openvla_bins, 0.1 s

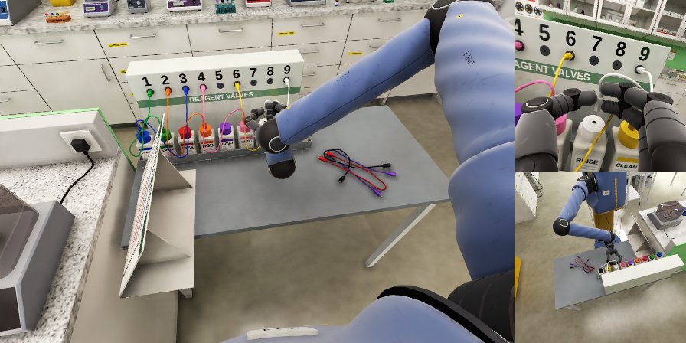R 28 -218 852, -16 -77 62, 98 -20 0, 4, tips 0 -16 158, 15 9 160, -15 12 160. Base. Camera 1507, 0 -64 -77

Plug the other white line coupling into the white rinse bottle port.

128 130 130 128 128 128 0 128 128 128 128 128 128 128 128 128 128 128 128
